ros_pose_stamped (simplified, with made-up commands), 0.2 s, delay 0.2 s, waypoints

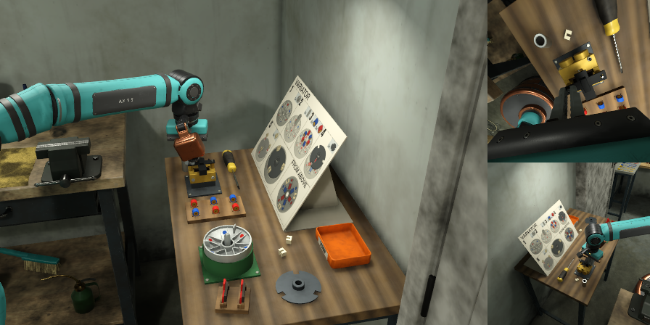R 530 460 95, 0 0 -100, 100 0 0, 7. Camera 748 -791 826, -4 86 -51, 100 4 -2
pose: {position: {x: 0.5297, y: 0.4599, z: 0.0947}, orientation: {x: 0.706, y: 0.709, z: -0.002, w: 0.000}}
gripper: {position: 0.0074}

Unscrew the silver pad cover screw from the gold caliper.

pose: {position: {x: 0.5300, y: 0.4601, z: 0.0943}, orientation: {x: 0.239, y: 0.971, z: 0.001, w: -0.001}}
gripper: {position: 0.0003}
